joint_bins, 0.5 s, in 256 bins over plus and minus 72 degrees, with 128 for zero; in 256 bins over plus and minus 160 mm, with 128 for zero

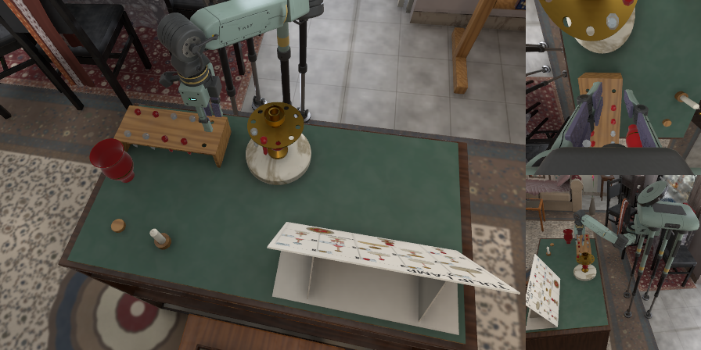R joints -72 111 72 93 67 106 52, 679 174 215, 0 0 -100, 98 19 0, 36. Torso joints 609. Base. Camera 1116 559 920, -41 -25 -88, -37 92 -9

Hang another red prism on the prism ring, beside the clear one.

143 123 134 139 132 119 126 76 128 128 128 128
